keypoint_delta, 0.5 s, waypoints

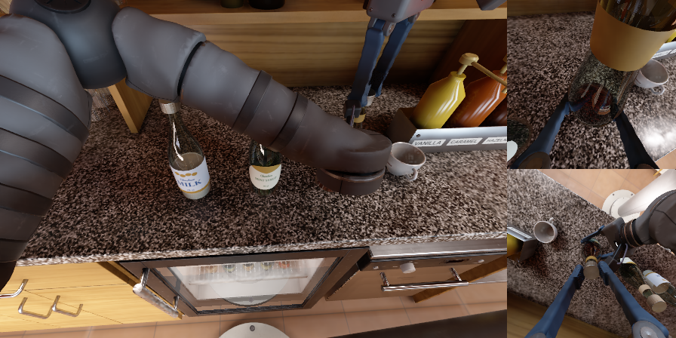R 196 212 363, 0 100 1, -75 1 -67, 29. L 197 401 364, 27 73 63, 91 1 -41, 71. Camera 474, 0 76 66, 100 0 0

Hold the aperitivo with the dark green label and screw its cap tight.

R501500499478501457518500544 L499500501493499504510501495
